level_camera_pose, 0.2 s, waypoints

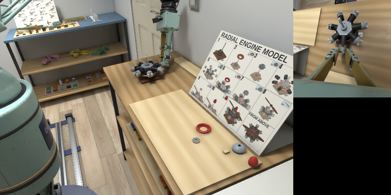R 52 487 1116, -16 90 -41, -36 34 87, 29. Camera 1353, -5 53 84, 100 9 0
R513622529484590459464534587029

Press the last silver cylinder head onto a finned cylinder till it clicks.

R512622529484590459464534587026
